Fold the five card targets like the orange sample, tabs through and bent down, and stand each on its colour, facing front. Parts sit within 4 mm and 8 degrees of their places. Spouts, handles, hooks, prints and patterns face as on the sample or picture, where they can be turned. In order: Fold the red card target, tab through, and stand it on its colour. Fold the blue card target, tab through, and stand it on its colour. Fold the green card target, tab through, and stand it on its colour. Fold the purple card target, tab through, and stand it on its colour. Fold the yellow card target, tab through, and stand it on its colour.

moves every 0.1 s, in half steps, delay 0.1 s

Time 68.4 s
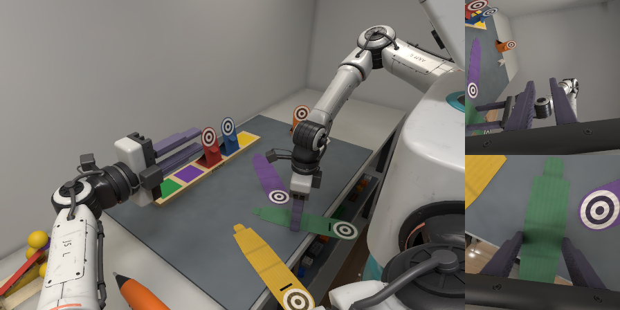C532 R541650402500600500532500595069e589543445 L479578391564499577500400499026e466579270

R477444513500502500504
R467428509500506500500
R458414505500512500500
R447406497500516500500e483452479
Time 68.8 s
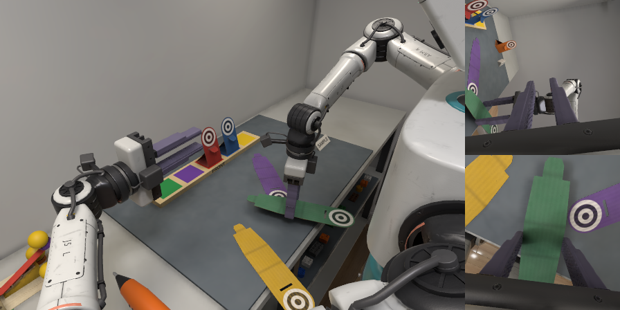C532 R536638405499600500534500594069e591537445 L479578391564499577500400499026e466579270

R442404490499518498500
R438402486500520500500
R437402484500522500500
R438400486500522500500
